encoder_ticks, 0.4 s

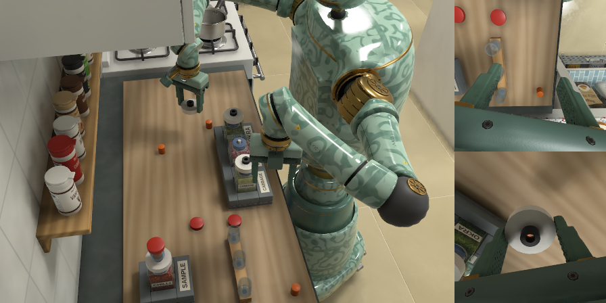R joints 106 25 -102 102 -113 96 -3, 453 -75 142, 1 0 -100, 77 -64 1, 58. L joints 122 84 -93 136 156 -131 -3, 300 342 242, -1 0 -100, -97 24 1, 70. Torso joints 350. Base. Camera 517 1010 1037, -11 -69 -71, -99 16 0
3251,2327,892,3206,763,3145,2010,58,3432,3008,991,3595,3821,561,2014,70,350,0,0,2048

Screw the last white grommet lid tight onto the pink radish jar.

3316,2248,900,3227,834,3146,1632,54,3432,3009,991,3594,3821,561,2014,70,350,0,0,2048
